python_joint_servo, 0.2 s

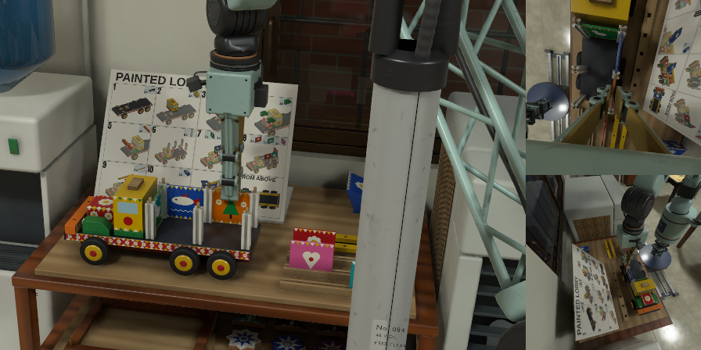R joints -35 40 92 0 48 125, 715 476 149, 0 0 -100, 100 0 0, 12. Torso joints 153. Camera -606 243 756, 91 12 -40, 15 -99 4
arm.servo_j([-0.607, 0.701, 1.605, 0.002, 0.832, 2.179])
arm.gripper.move(0.012)
torso.move(0.153)

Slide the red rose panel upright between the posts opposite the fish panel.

arm.servo_j([-0.601, 0.672, 1.601, 0.002, 0.864, 2.173])
